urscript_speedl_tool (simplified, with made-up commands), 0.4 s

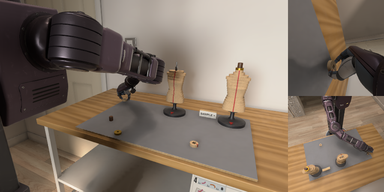R -110 323 955, 13 87 47, -97 0 25, 15, tips 13 19 104, 13 58 106, 6 37 56, -8 34 51, -17 33 46. Base. Camera 360, 0 31 95, 100 1 0

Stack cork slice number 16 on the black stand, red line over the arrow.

speedl(in_tool([-0.013, 0.000, -0.004, 0.34, 0.07, 0.62]), a=5)
rq_move(254)
set_thumb([0.000, 0.000, 0.000])
set_index([0.000, 0.000, 0.000])
set_middle([0.000, 0.000, 0.000])
set_ring([0.000, 0.000, -0.002])
set_little([0.000, 0.000, -0.002])
set_base([0.000, 0.000, 0.000])
